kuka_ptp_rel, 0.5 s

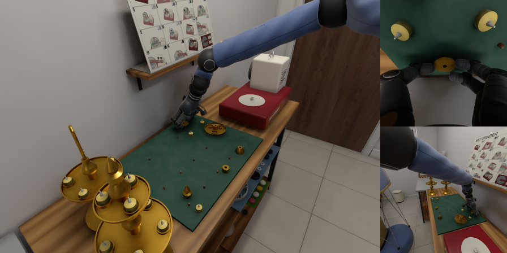R joints 95 53 -118 83 -46 -8 39, 944 -501 801, 41 -1 -91, 14 99 5, 35, tips 0 -30 159, 15 32 160, -15 23 158. Torso joints 685. Base. Camera 421 186 1373, 47 -67 -57, -84 -55 -5

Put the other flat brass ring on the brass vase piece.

PTP_REL {A1 0.51, A2 0.28, A3 0.27, A4 0.45, A5 -0.69, A6 -0.01, A7 0.09}
GRIP(19.2)
SET_thumb({thumb_x 0.0, thumb_y 1.0, thumb_z 0.0})
SET_index({index_x 0.0, index_y -2.3, index_z -0.2})
SET_middle({middle_x 0.0, middle_y -1.1, middle_z -0.1})
